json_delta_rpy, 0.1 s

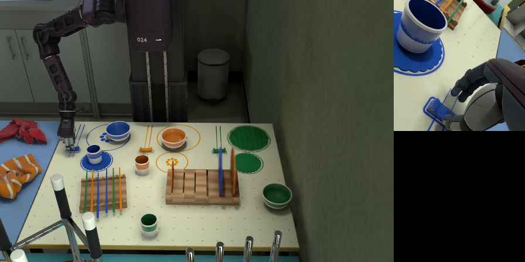R 235 -341 35, -2 0 -100, 100 1 -2, 25, tips 12 20 104, 20 57 105, 5 58 105, -9 35 49, -18 34 44. Base. Camera 1623 185 1177, -79 0 -61, -1 100 1

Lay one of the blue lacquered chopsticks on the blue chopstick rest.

{"arm": {"position": {"x": 15.3, "y": 7.5, "z": 11.4}, "rotation": {"roll": 0.1, "pitch": 3.2, "yaw": -4.5}, "grip": 0.35, "thumb": {"thumb_x": -0.1, "thumb_y": 1.1, "thumb_z": 0.0}, "ring": {"ring_x": 0.0, "ring_y": 0.3, "ring_z": 1.7}, "little": {"little_x": -0.1, "little_y": 0.0, "little_z": 1.1}}}
